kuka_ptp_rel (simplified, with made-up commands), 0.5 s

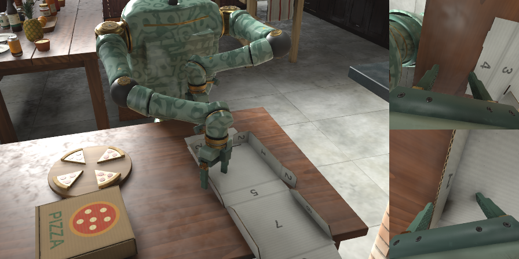R joints 87 12 -87 63 106 -103 57, 600 -82 19, 3 -6 -100, -46 88 -7, 94. L joints 102 8 -109 128 105 -90 54, 287 8 42, 0 1 -100, 100 -7 0, 66. Torso joints 243. Base. Camera 1359 -465 718, -78 33 -53, 41 91 -3

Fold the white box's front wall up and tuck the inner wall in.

R: PTP_REL {A1 -0.85, A2 -1.65, A3 1.76, A4 -2.87, A5 -2.71, A6 1.31, A7 -15.19}
R: GRIP(94.8)
L: PTP_REL {A1 0.10, A2 -0.07, A3 0.05, A4 0.05, A5 0.10, A6 -0.03, A7 0.11}
